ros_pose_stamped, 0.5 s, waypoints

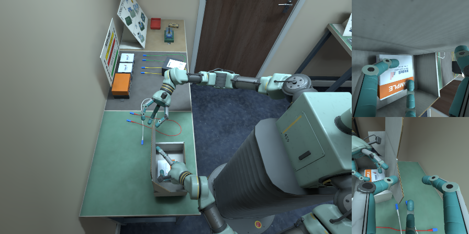R 646 -181 1048, 46 81 -38, 82 -54 -16, 66, tips 0 -39 147, 32 18 147, -40 24 146. L 575 -20 925, 48 -60 -64, 40 -50 77, 98, tips 0 99 136, 31 -18 146, -32 -18 146. Base. Camera 577 277 1774, -5 -55 -83, -100 3 4
right_pose: {position: {x: 0.6464, y: -0.1814, z: 1.0485}, orientation: {x: -0.751, y: -0.353, z: -0.456, w: 0.322}}
right_gripper: {position: 0.0661}
right_thumb: {thumb_x: 0.0000, thumb_y: -0.0392, thumb_z: 0.1466}
right_index: {index_x: 0.0321, index_y: 0.0185, index_z: 0.1469}
right_middle: {middle_x: -0.0404, middle_y: 0.0236, middle_z: 0.1464}
left_pose: {position: {x: 0.5752, y: -0.0203, z: 0.9249}, orientation: {x: 0.854, y: 0.303, z: 0.142, w: 0.399}}
left_gripper: {position: 0.0983}
left_thumb: {thumb_x: 0.0000, thumb_y: 0.0988, thumb_z: 0.1356}
left_index: {index_x: 0.0314, index_y: -0.0180, index_z: 0.1463}
left_middle: {middle_x: -0.0317, middle_y: -0.0179, middle_z: 0.1464}
base: {forward: 0.0000, left: 0.0000, turn_left: 0.000}

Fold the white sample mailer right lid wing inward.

right_pose: {position: {x: 0.6032, y: -0.1486, z: 1.0457}, orientation: {x: -0.771, y: -0.308, z: -0.476, w: 0.291}}
right_gripper: {position: 0.0576}
right_thumb: {thumb_x: 0.0000, thumb_y: -0.0367, thumb_z: 0.1466}
right_index: {index_x: 0.0323, index_y: 0.0185, index_z: 0.1469}
right_middle: {middle_x: -0.0318, middle_y: 0.0185, middle_z: 0.1471}
left_pose: {position: {x: 0.5750, y: -0.0197, z: 0.9201}, orientation: {x: 0.855, y: 0.305, z: 0.141, w: 0.395}}
left_gripper: {position: 0.1046}
left_thumb: {thumb_x: 0.0000, thumb_y: 0.0989, thumb_z: 0.1355}
left_index: {index_x: 0.0343, index_y: -0.0227, index_z: 0.1474}
left_middle: {middle_x: -0.0329, middle_y: -0.0239, middle_z: 0.1472}
base: {forward: 0.0002, left: 0.0009, turn_left: -0.001}
